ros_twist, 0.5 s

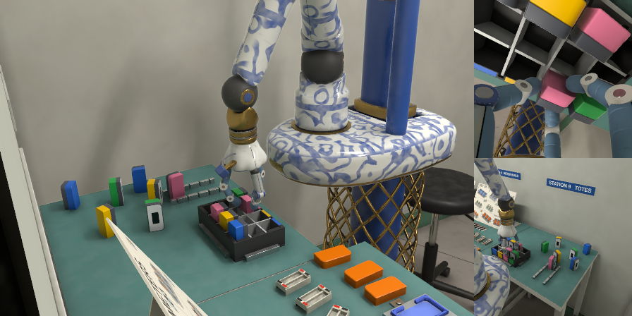R 359 133 69, -6 -3 -100, 0 -100 3, 33, tips 0 -23 145, 22 12 146, -22 12 146. Base. Camera 791 946 553, -41 -83 -38, -89 46 -4

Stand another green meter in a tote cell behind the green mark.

twist: {linear: {x: 0.002, y: -0.002, z: 0.035}, angular: {x: 0.00, y: 0.00, z: 0.02}}
gripper: {position: 0.041}
thumb: {thumb_x: 0.000, thumb_y: -0.008, thumb_z: 0.002}
index: {index_x: 0.003, index_y: 0.002, index_z: 0.000}
middle: {middle_x: -0.005, middle_y: 0.003, middle_z: 0.000}
cmd_vel: {linear: {x: 0.000, y: 0.000}, angular: {z: 0.000}}
